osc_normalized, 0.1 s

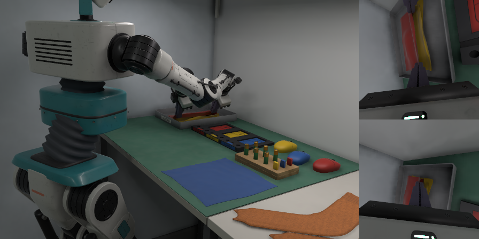R 747 -115 42, 52 47 -71, -32 -67 -67, 2. L 571 -29 42, 49 42 -77, -34 -71 -61, 2. Base. Camera -768 -914 474, 80 53 -27, 55 -83 2

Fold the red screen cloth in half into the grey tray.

[-0.007, -0.007, -0.011, -0.015, 0.014, 0.001, 1.00, -0.004, -0.009, -0.014, -0.017, 0.006, 0.002, 0.92, 0.000, 0.000, 0.000]
